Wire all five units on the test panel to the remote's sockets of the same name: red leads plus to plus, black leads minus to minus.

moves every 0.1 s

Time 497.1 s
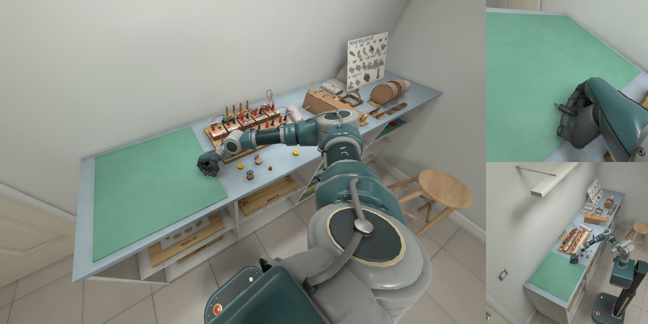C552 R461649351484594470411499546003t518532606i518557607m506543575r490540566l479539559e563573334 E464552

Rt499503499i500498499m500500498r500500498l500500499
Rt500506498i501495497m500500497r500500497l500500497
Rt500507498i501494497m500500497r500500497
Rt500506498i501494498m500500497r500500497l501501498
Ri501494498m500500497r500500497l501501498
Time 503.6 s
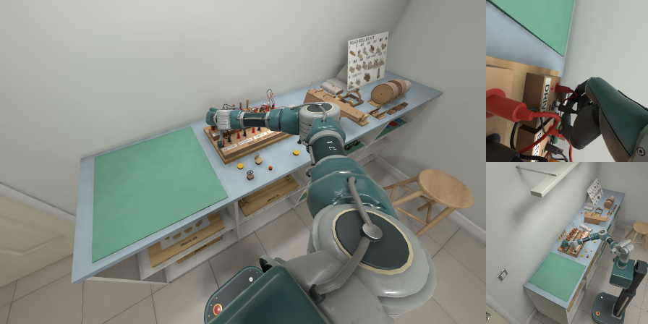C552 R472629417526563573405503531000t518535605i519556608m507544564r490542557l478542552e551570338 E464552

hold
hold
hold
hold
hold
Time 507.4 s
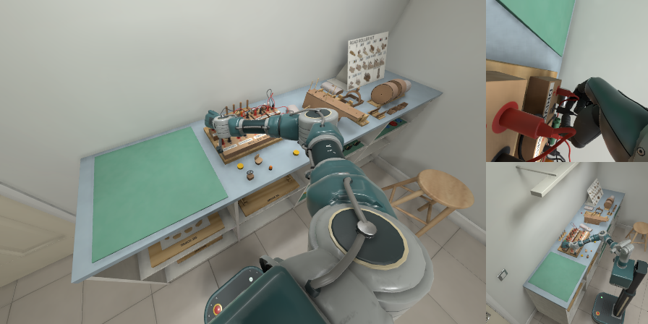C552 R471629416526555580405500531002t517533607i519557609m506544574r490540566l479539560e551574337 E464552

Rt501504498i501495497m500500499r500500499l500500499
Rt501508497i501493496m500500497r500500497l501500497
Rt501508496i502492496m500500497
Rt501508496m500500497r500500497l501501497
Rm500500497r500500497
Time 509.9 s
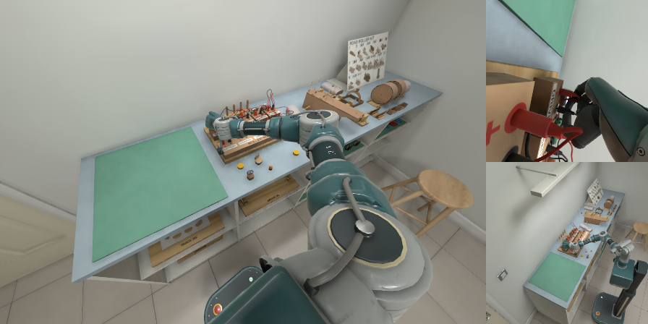C552 R471630416526554580405499531000t516537606i518557609m506545563r490543556l478541551e552575337 E464552

R501510496
R501511497
R501508498
R502510498
R503511498
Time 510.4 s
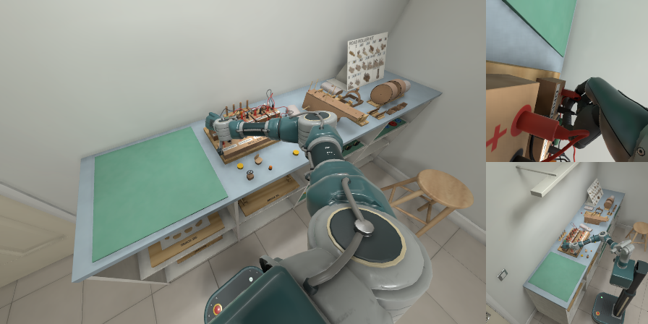C552 R471631416526554580405499531000t516537606i518557609m506545563r490543556l478541551e551576337 E464552

hold
R503510497
R502506497
R501502498
R501501498
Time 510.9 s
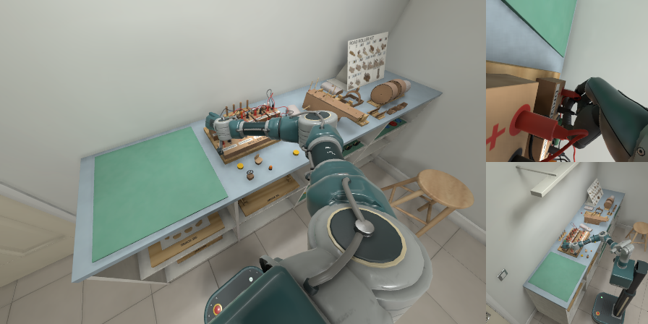C552 R471631416526555580405499531000t517536606i518557609m506545563r490543556l478541551e552575337 E464552

hold
hold
Rt504520488i505478485m500500501r500500501l500500501
R501502498t501504502i501495499m500499505r500499502l501498502
R500501497t498483510i498518508m500500506r500498505l501498505
R500500497t497476510i497526507m500498508r500498508l501498507
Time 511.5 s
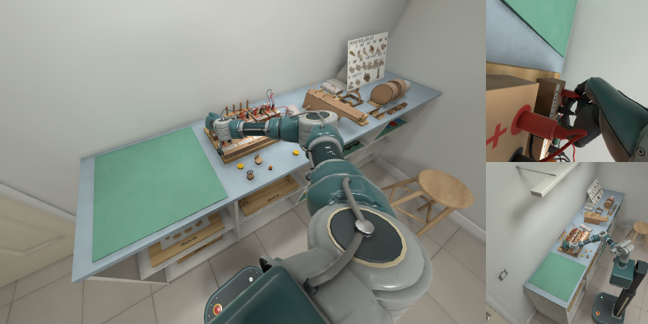C552 R471631415526555579405500532012t516528613i517566615m507544568r490541560l479539554e552575337 E464552

R499493496t497476507i497530506m500500507r500499507
R497483493t498485502i498519502m499500507l500500503e502490502
R495476490i499515502m499501505r500500502l500500502
R496471487t500498500i500503500m500500501
R497462486i500498500m500500498
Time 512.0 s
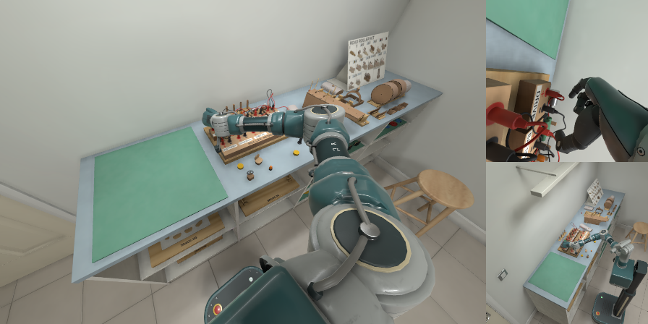C552 R470621411526555580405500531043t513508617i515590618m506544576r490540566l479539560e554571337 E464552

R497452488t502500500i500496500
R498447493i500497500
R500446496i500498500e507475501
R506447498
R513448497
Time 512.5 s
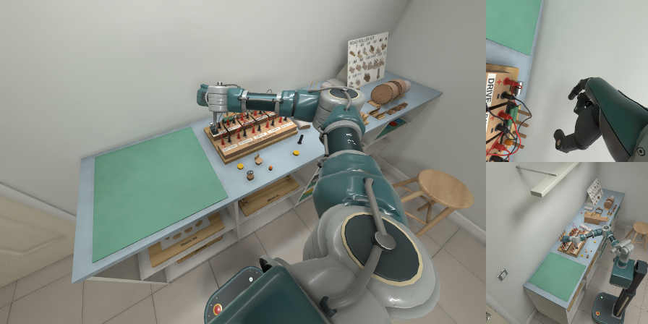C552 R471593408526555580405500531041t515508617i515586618m506544574r490540566l479539560e559559337 E464552

R521451496
R527454494
R532459494
R532465494
R526473495
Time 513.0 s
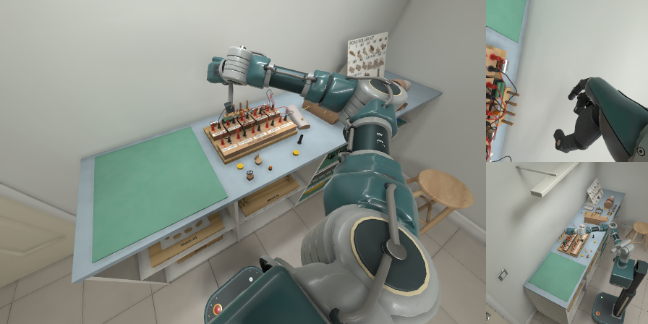C552 R486571406526555580405500531041t515508617i515586618m506544574r490540566l479539560e571552332 E464552

R517482496500500499500
R508491498
hold
hold
hold
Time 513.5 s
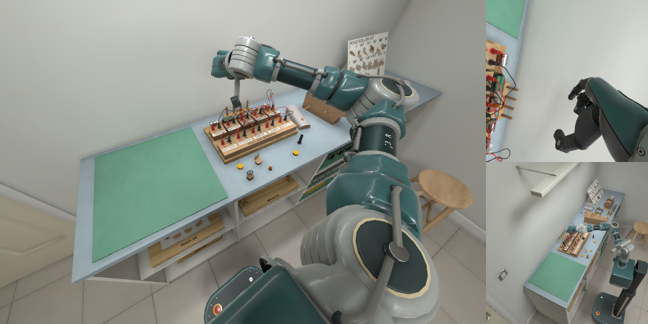C552 R490568406526554580405501531041t515508617i515586618m506544574r490540566l479539560e575551330 E464552

R500499498
hold
hold
hold
hold
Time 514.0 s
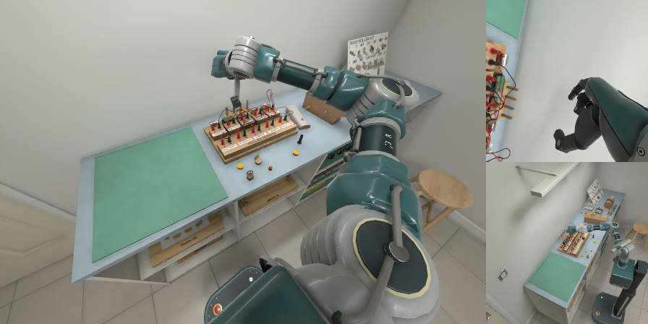C552 R490568406526554580405501531041t515508617i515586618m506544574r490540566l479539560e575551330 E464552

done
